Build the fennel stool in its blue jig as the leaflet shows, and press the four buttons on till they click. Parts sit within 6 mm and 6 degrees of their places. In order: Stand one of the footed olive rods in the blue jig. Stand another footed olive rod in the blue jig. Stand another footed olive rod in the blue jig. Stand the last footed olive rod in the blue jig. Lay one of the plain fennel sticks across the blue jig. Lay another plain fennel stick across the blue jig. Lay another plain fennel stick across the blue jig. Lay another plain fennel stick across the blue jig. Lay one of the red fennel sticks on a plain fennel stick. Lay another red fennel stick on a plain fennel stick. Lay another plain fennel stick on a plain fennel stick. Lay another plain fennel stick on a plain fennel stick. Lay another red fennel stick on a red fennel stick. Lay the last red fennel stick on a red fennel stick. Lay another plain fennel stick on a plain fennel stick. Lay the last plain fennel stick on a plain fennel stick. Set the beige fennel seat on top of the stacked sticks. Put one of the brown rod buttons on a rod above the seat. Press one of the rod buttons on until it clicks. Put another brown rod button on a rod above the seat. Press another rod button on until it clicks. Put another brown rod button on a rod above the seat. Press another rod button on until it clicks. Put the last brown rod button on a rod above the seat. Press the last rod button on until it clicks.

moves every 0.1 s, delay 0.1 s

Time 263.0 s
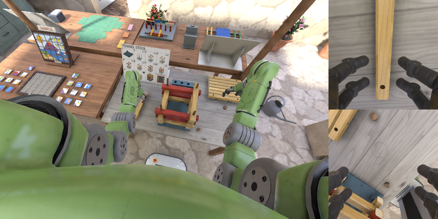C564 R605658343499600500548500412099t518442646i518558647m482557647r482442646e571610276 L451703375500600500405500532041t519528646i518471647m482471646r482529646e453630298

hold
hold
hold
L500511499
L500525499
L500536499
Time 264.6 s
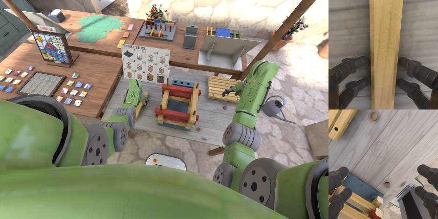C564 R604657343499600500548501412099t518442646i518558647m482557647r482442646e570611276 L451722375500600500405500532041t519528646i518472647m482472646r482528646e453629303

Lt500496500i500505500m500505500r500496500
Lt500496500i500505500m500504500r500496500
Lt500501500i500502500m500505500r500496500
Lt500494498i500510497m500509497r500491498
Lt500481493i500527488m500527489r500474489
Lt500470486i500541477m500540477r500459477
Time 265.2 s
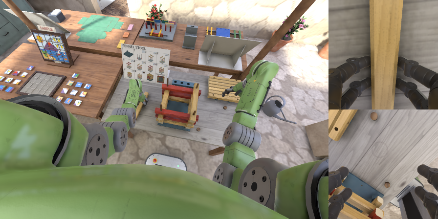C564 R604657343499600500548500412099t518442646i518558647m482557647r482442646e570611276 L451722375500600500405500532031t519524646i518477647m482477647r482524647e453629303

L499499499t500467484i500544474m500543474r500456474
Lt500468484
Lr500457475
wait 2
L500497499
L500490499
L500479499
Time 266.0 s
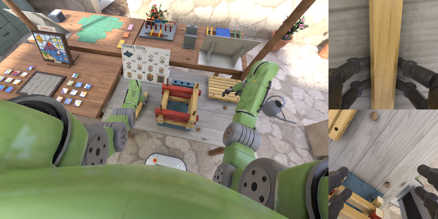C564 R604657343499600500548500412099t518442646i518558647m482557647r482442646e570611275 L451722375500600500405500532027t519522645i518479646m482479646r482522645e453629303

L501463499
L502450499
L503444499499499500500
L504443499499498500500
L507442499499497500500
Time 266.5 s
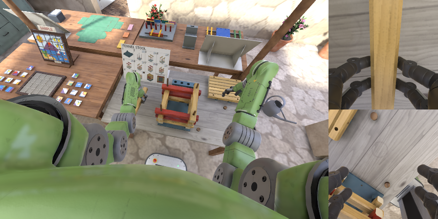C564 R604657343499600500548500412099t518442646i518558647m482557647r482442646e570611276 L452702375500600501405499532027t519522645i518479646m482479646r482522645e453630297

L509442498499497500500
L513443498499497500500
L519446498
L527449497498498500500
L533452495498497500500
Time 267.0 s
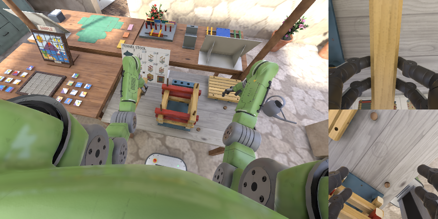C564 R604657343499600500548500412099t518442646i518558647m482557647r482442646e571610276 L458673374500600501404499527027t519522645i518479646m482479646r482522645e455625297

L539456493499497500500
L543461492499498500500
L546466491499498500500
L548469490499498500500
L550474487
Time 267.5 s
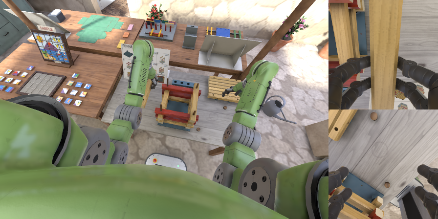C564 R604657343499600500548500412099t518442646i518558647m482557647r482442646e570611276 L478652371499600501403499523027t519522645i518479646m482479646r482522645e463615299

L549478486499499500500
L540487487
L529495489
L515499493500500499500
hold
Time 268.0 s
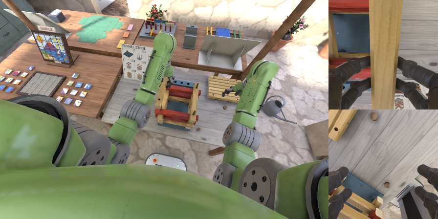C564 R604658343499600500548500412099t518442646i518558647m482557647r482442646e570611276 L501643365498600500402498521027t519522645i518479646m482479646r482522645e472608299

hold
hold
hold
hold
hold
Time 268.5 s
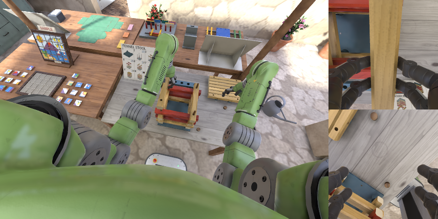C564 R604658343499600500548501412099t518442646i518558647m482557647r482442646e570611276 L502643365499600500402499521027t519522645i518479646m482479646r482522645e473608299

Le497481494
Le497481494
Le497481494
Le497481494
Le497481494
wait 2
L498506498
L497512498e498507499
L497513499e498505499
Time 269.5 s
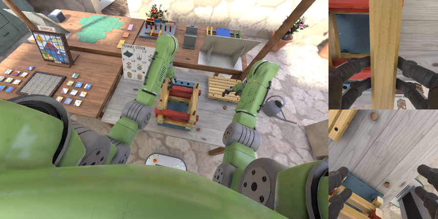C564 R604658343499600500548501412099t518442646i518558647m482557647r482442646e570611276 L502645364499600500402499521027t519522645i518479646m482479646r482522645e473609299

L498508499e499503500
L498507499e499503500
L499506499e500502500
hold
hold
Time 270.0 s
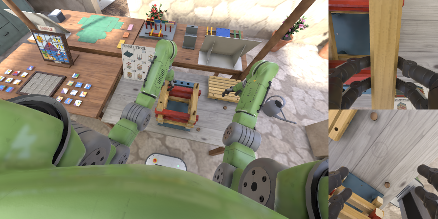C564 R604658343499600500548501412099t518442646i518558647m482557647r482442646e570611276 L501649365499600500402499521027t519522645i518479646m482479646r482522645e472611298

hold
L499512498e499504499
L499525499e499509496
L499534499
L499534499
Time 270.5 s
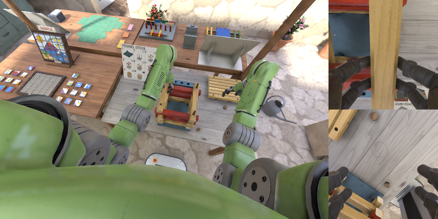C564 R604657343499600500548501412099t518442646i518558647m482557647r482442646e570610276 L501656365499600499402499521027t519522645i518479646m482479646r482522645e471612297

L499527499
L499517499
L499507499
hold
hold
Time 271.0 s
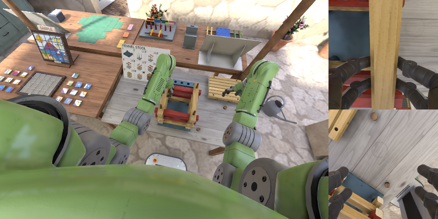C564 R604657343499600500548500412099t518442646i518558647m482557647r482442646e570610276 L501667365499600500402499521027t519522645i518479646m482479646r482522645e471619295

L499500499t500476489i500534483m500534483r500466483
Lt500492497i500513496m500513496r500487496
Lt500501500i500500501m500500501r500500501
Lt500501500i500499500m500499500r500501500
Lt500501500i500499500m500499500r500501500
Lt500501499i500498499m500498499r500501499
Lt500505500i500494500m500494500r500505500
Lt500513501i500486500m500486500r500513500
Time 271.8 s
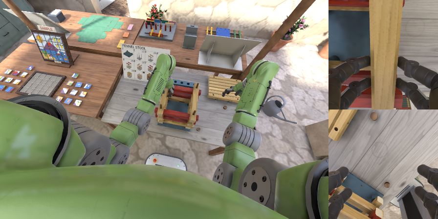C564 R604657343499600500548501412099t518442646i518558647m482557647r482442646e570610276 L501667365499600500402499521033t519525646i518476646m482476646r482525646e471619295

Lt500517501i500483500m500483500r500516500
Lt500518500i500482500m500482500r500518500
Lt500517500i500482500m500482500r500518500
Lt500516500i500483500m500483500r500518500
Lm500488500r500512500
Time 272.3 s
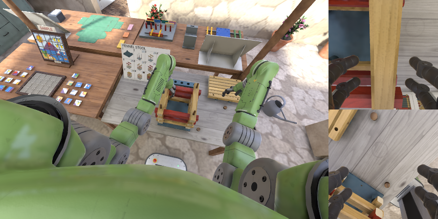C564 R604657343499600500548501412099t518442646i518558647m482557647r482442646e570610276 L501667365499600500402499521078t519548646i518454647m482454646r482546646e471619295

hold
hold
hold
Li500499500
hold
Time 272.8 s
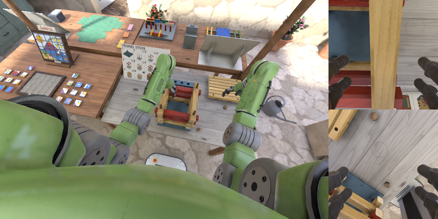C564 R604657343499600500548501412099t518442646i518558647m482557647r482442646e570610276 L501667365499600500402499521100t519558646i518443647m482442647r482558646e471619295

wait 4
L499498499
L499493499
L499486498
L501478496501501500500
L504473491502504500500
L511473481505510499500
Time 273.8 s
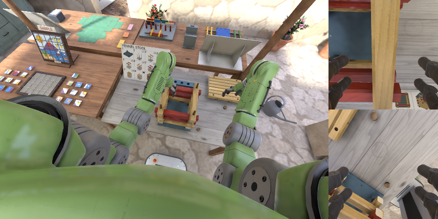C564 R604657343499600500548500412099t518442646i518558647m482557647r482442646e570610276 L502662364499600500402499522100t519558646i518442647m482442647r482558646e471617295

L516478470507516497500
L517486461509520496500
L513493459509521496500
R499499499 L509497464506517496500
L506499474503511497500
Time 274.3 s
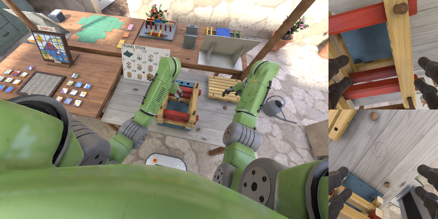C564 R604657343499600500548501412099t518442646i518558647m482557647r482442646e570610276 L509652350506599514412499548100t519558646i518442647m482442647r482558646e467619280

L503500486502506498500
hold
hold
hold
hold
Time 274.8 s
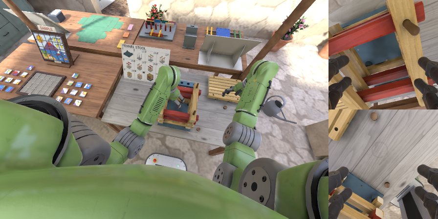C564 R604657344499600500548500412099t518442646i518558647m482557647r482442646e570610276 L511652343511598516418500557100t519558646i518442647m482442647r482558646e465622274

B504499500
B511497500
B519495500
B527493500
B534492500
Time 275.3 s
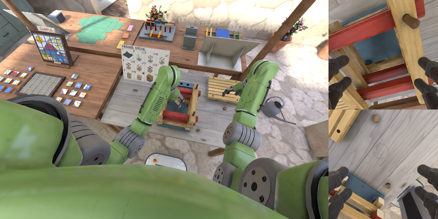C563 R605657344499600501548501412099t518442646i518558647m482557647r482442646e572610279 L511652344511598517418500557100t519558646i518442647m482442647r482558646e466622277

B540490500
B545489500
B549487500
B552487499
B555486499
